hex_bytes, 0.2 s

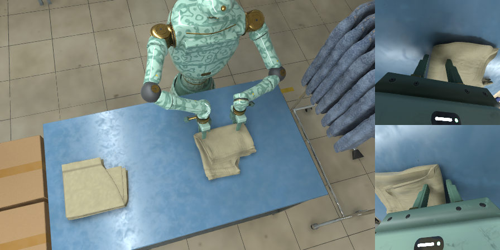R 164 1477 636, 7 97 -24, -32 25 92, 42. L 359 1478 691, 6 97 -23, 27 -24 -93, 42. Base. Camera 1497, 5 91 42, 100 -6 0

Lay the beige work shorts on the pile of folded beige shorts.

7FE7EF80E84C8047FFA6F8018168067BE800800A6B800800800
